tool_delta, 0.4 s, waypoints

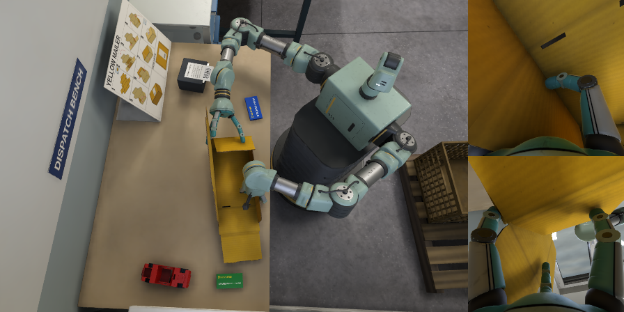R -32 1121 489, -1 20 -98, 66 -73 -16, 142, tips 0 -81 147, 68 43 147, -71 41 147. L 98 1270 326, 6 100 2, -99 6 -12, 5, tips 0 8 132, 15 -8 128, 3 -7 130. Base. Camera 1278, 1 94 35, 100 -1 0

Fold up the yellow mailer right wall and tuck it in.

R511499511516486493499t500505501i503496499m499500500 L500500513503502500499t500486489i492504494m510515486 B500500500
